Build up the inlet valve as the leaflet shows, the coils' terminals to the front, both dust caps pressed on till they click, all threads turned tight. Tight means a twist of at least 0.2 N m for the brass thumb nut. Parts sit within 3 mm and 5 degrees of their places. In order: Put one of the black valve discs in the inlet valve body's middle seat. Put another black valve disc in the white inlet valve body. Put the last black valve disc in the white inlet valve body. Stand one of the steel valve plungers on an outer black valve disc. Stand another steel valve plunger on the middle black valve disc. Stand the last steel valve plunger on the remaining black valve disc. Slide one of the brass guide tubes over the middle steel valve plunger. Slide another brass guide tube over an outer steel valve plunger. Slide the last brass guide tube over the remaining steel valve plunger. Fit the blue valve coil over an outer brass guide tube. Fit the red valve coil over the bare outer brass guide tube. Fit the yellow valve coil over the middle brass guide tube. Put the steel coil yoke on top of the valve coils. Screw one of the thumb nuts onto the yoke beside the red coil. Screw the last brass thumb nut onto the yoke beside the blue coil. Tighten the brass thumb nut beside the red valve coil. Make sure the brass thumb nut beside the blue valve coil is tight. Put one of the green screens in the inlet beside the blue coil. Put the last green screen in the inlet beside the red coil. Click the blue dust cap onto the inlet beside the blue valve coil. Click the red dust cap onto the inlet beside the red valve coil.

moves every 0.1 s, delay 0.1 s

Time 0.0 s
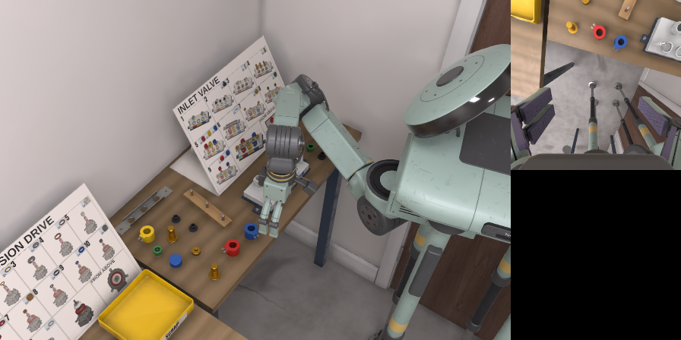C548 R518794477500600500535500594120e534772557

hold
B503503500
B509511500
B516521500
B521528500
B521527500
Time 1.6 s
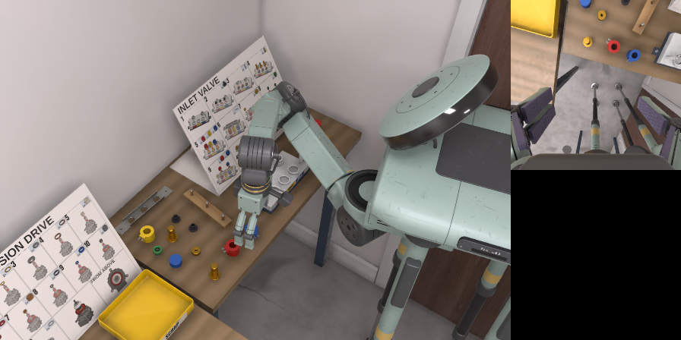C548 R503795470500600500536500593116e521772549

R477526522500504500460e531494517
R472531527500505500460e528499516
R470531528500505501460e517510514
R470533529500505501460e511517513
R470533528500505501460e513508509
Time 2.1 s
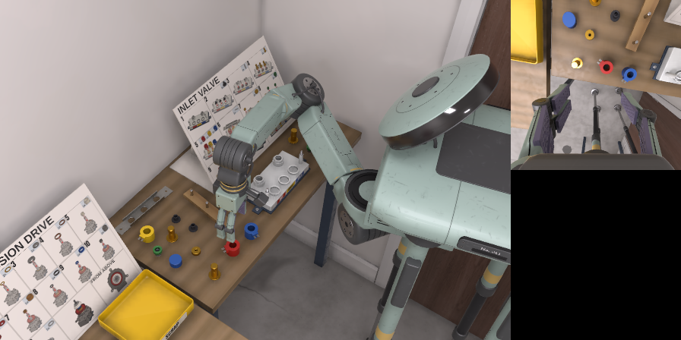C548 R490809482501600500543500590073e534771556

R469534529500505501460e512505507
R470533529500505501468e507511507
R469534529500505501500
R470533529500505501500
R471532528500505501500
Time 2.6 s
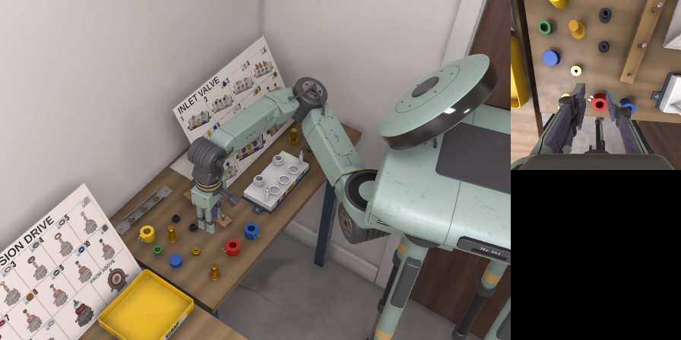C548 R474827497501600500551500586028e537777560

R471531527500505501500
R476526522501504501500
R481521517501503501500
R489511509500502501500
R494505504
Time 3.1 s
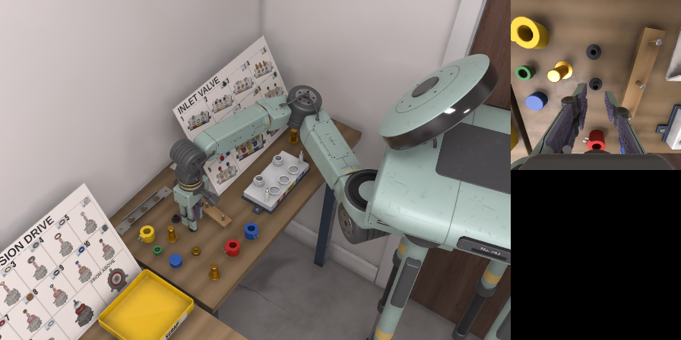C548 R462840508500600500557500582028e535786561

hold
hold
hold
R500505500
R500510500
R500514500
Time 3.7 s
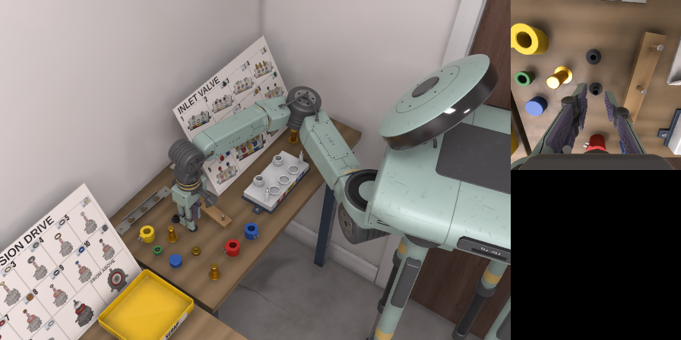C548 R461841509500600500557500582028e535787561

R500514500
R500510500
R500505500
hold
hold
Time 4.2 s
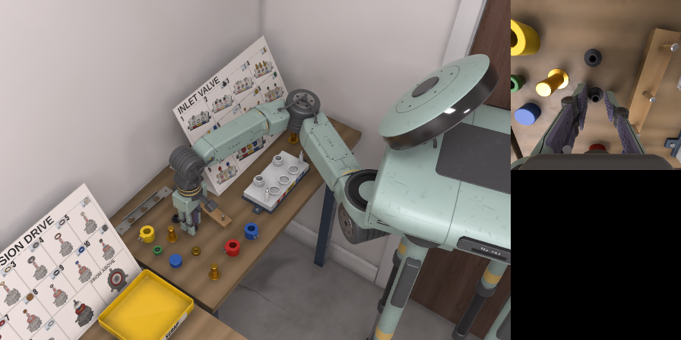C548 R461847509500600500557500582028e535790562

R500500500501500500472
hold
hold
hold
hold
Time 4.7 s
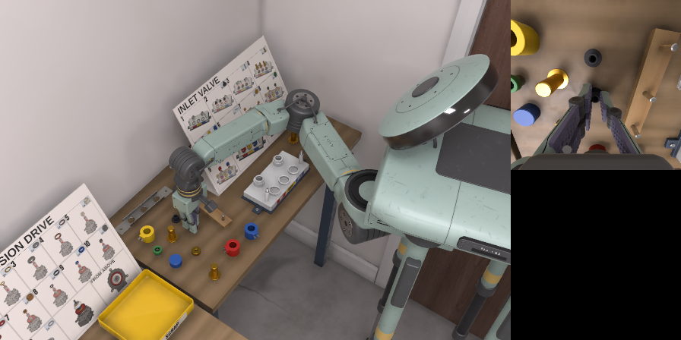C548 R461847509500600501557500582012e535789562

hold
hold
hold
hold
hold
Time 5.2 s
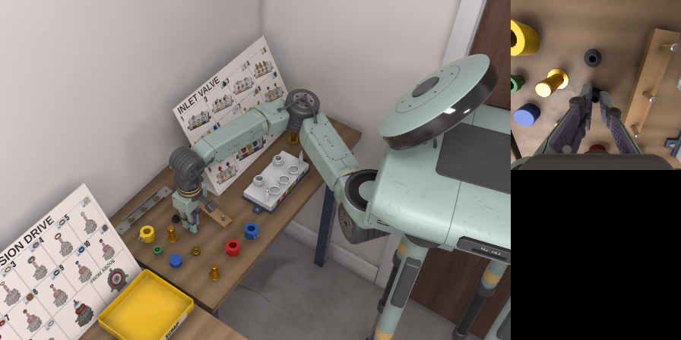C548 R461847509500600501557500582011e535789562

R502491500
R505482502
R514479509
R524482515
R536484522
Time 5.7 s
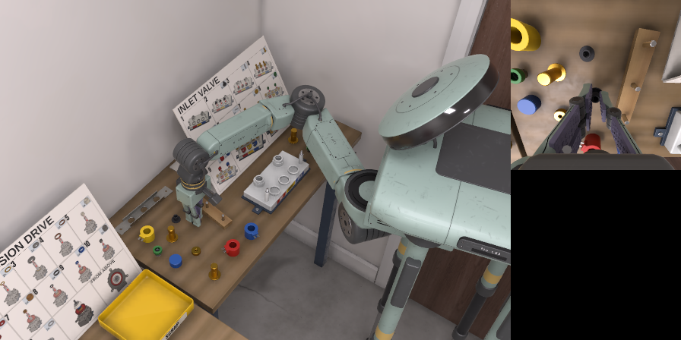C548 R465841511499600501557500582011e538786563

R544484527
R548484529
R548484529
R549484530
R549484530e563487498
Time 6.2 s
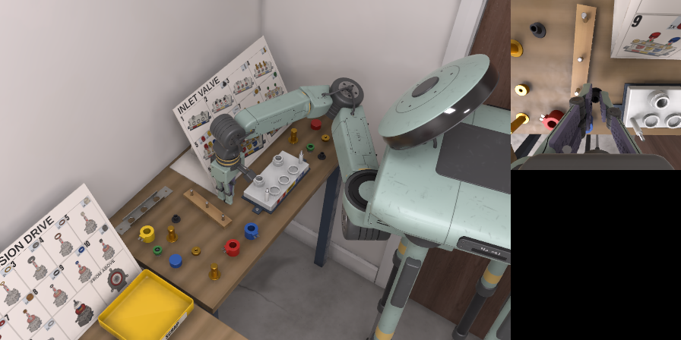C548 R488832525499600501557500582011e563785569

R549484530e565484493
R549484530e563489489
R548486529e562488483
R546489528e558493481
R541499524e548503483
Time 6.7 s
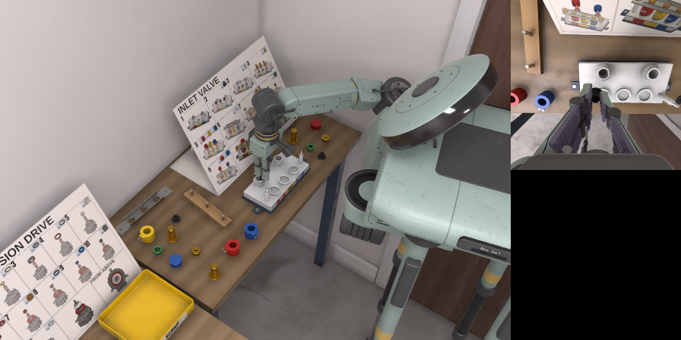C548 R513824540499600501557500582011e596780565

R532511520e538504484
R521525514e527499486
R512531508e517504492
R505526503e507508498
R501516501
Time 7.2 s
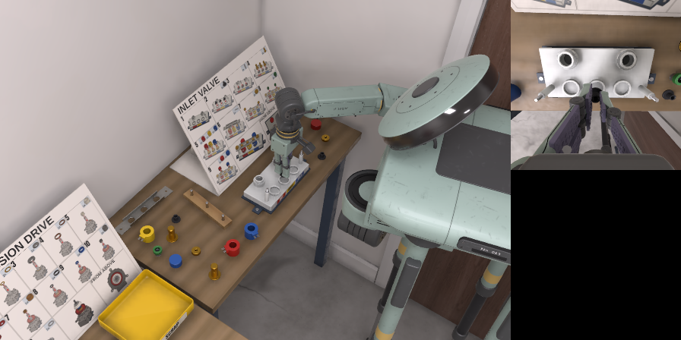C548 R526834548500600500557500582011e615781557

R500506500
R500503500
hold
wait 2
R500501500
R500503500
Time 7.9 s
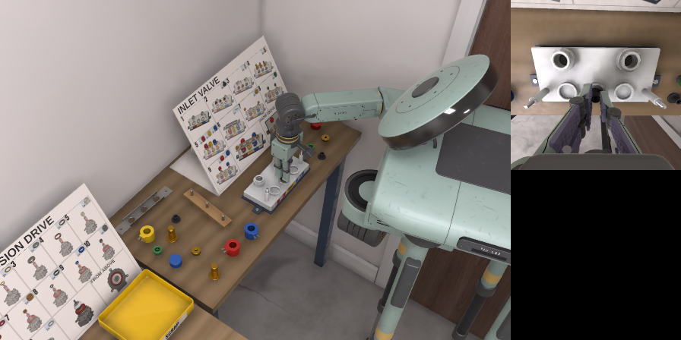C548 R526837548500600501557500582011e616783557

R500504500
R500505500
R500505500
R500504500
R500504500
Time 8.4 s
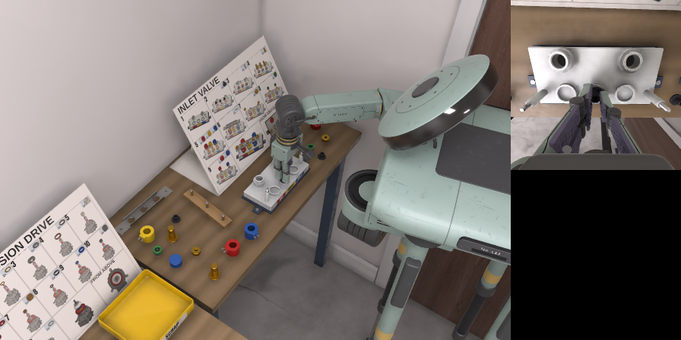C548 R526839548500600500557500582011e616784558

R500504500
R500504500
hold
hold
R500501500499500500510
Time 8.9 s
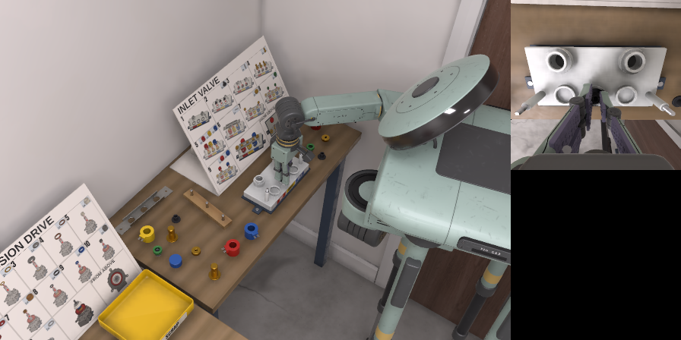C548 R526840548500600501557500582011e616785558

R500501500499500500508
hold
hold
hold
hold
R500492500
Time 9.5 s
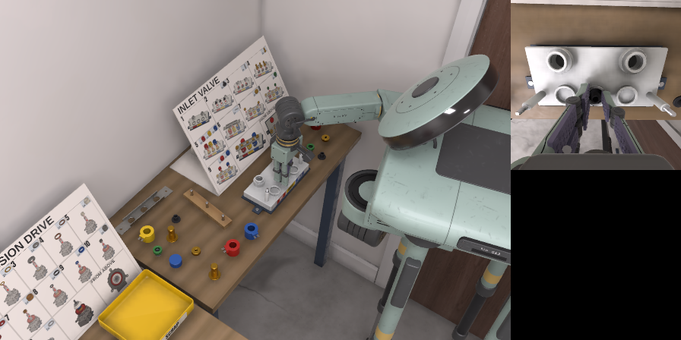C548 R526840548500600500557501582019e616785558

R498483500
R492475497
R484474493500500500508
R472481489
R461492485
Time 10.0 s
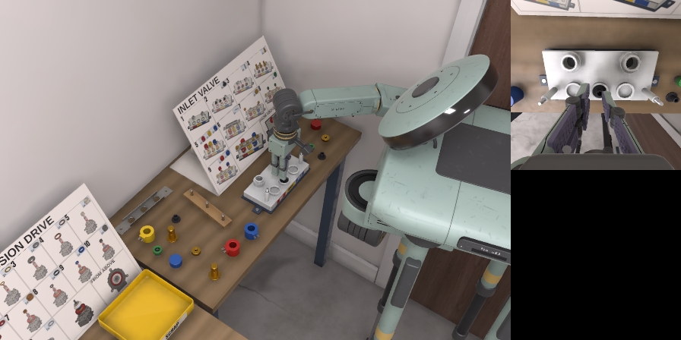C548 R523831547500600500557500582020e612780559

R455502481
R451506480
R450507480e443490509
R450507479
R450507479
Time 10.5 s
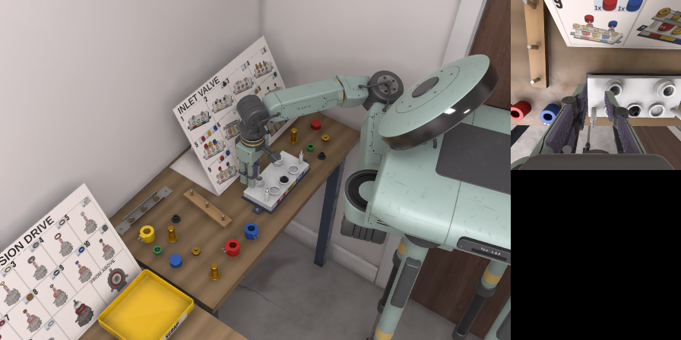C548 R499831537500600500557500582027e585774566

R449508479
R450508480
R449507479
R449507479
R450507480
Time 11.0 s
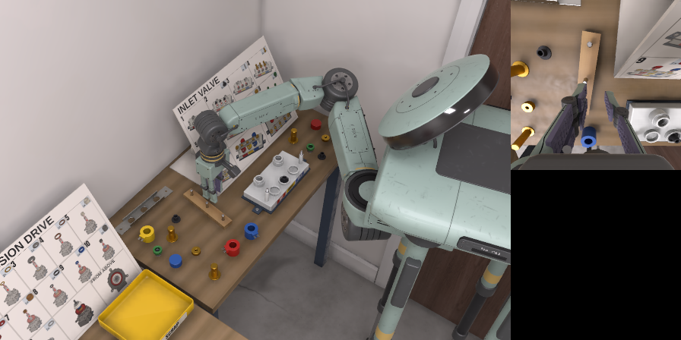C548 R473835527501600500557500582027e555773565

R453507481
R457507483
R469510488
R480511493
R491509497
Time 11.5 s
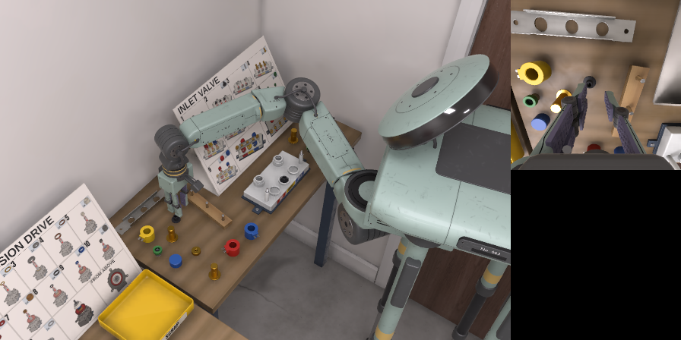C548 R451839517501600500557500582027e532776557

R497506499
hold
hold
hold
R500504500
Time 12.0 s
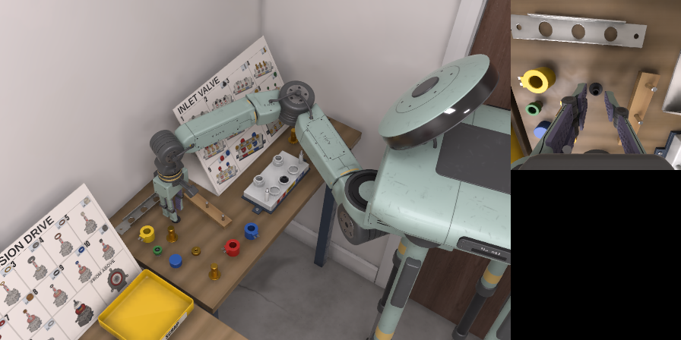C548 R449841516500600500557500582027e530778557

R501509500
R501513501
R501513501
R500509500
R500505500
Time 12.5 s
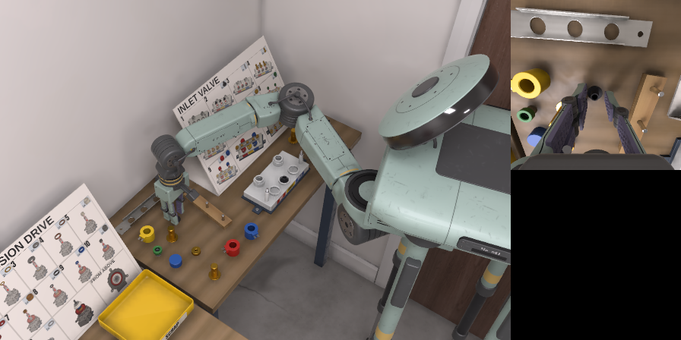C548 R449846517500600500557500582027e530780557

R500502500500501500500
hold
hold
R500500500500500500473
hold
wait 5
